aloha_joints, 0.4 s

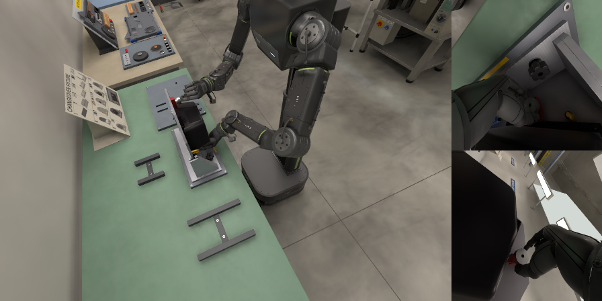R joints 13 17 -49 116 -68 -22 19, 502 39 1179, 100 -1 0, 0 85 53, 20, tips 12 16 104, 13 59 105, 5 38 53, -8 34 49, -18 33 44. L joints 38 38 -89 106 -22 -63 -74, 502 109 960, 100 0 8, -8 19 98, 18, tips 14 -18 105, 12 -60 105, 5 -36 54, -8 -33 49, -18 -33 44. Torso joints 892. Base. Camera 522 691 1701, -13 -56 -82, -92 38 -11
[0.663, 0.657, -1.553, 1.853, -0.379, -1.101, -1.290, 0.22, 0.014, -0.018, 0.105, 0.012, -0.060, 0.105, 0.005, -0.036, 0.054, -0.008, -0.033, 0.049, -0.018, -0.033, 0.044, 0.232, 0.294, -0.860, 2.016, -1.194, -0.393, 0.335, 0.24, 0.012, 0.016, 0.104, 0.013, 0.059, 0.105, 0.005, 0.038, 0.053, -0.008, 0.034, 0.049, -0.018, 0.033, 0.044, 0.892, 0.000, 0.000, 0.000]

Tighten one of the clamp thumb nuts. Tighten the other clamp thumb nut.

[0.366, 0.760, -1.214, 1.776, -1.004, -0.455, -0.319, 0.25, 0.013, -0.016, 0.105, 0.013, -0.062, 0.105, 0.005, -0.036, 0.059, -0.008, -0.033, 0.052, -0.018, -0.033, 0.048, 0.823, 0.519, -1.318, 2.177, -0.266, -0.940, -0.585, 0.25, 0.012, 0.016, 0.104, 0.013, 0.060, 0.105, 0.005, 0.037, 0.054, -0.008, 0.034, 0.050, -0.018, 0.033, 0.045, 0.892, 0.000, 0.000, 0.000]
